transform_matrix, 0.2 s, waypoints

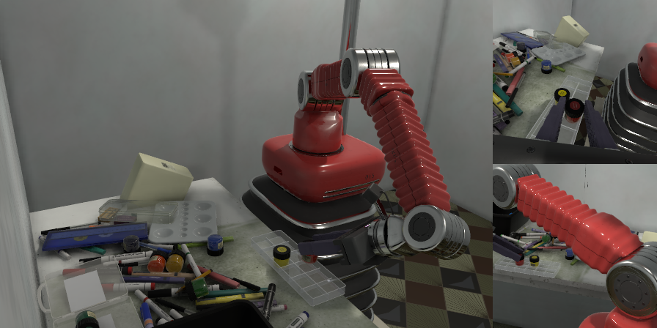R 477 -344 65, -84 -22 -50, -26 97 0, 36. Camera 1095 -832 561, -81 44 -38, 47 88 2
matrix: -0.484 -0.256 -0.837 0.477 -0.131 0.967 -0.220 -0.344 0.865 0.003 -0.501 0.065; gripper: 0.036

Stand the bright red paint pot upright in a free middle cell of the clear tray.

matrix: -0.494 -0.256 -0.831 0.476 -0.134 0.967 -0.218 -0.345 0.859 0.003 -0.511 0.058; gripper: 0.000
